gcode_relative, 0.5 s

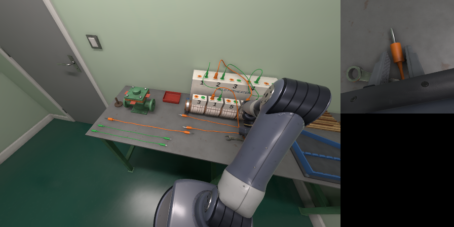R 385 -210 866, -59 -27 -77, -42 91 0, 28. Base. Head 12 48. Camera 18 169 1453, 65 14 -74, 21 -98 0

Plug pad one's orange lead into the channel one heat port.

G91 G1 X-0.2 Y0.1 Z-0.5 A0.0 B0.0 C0.0 S0.2
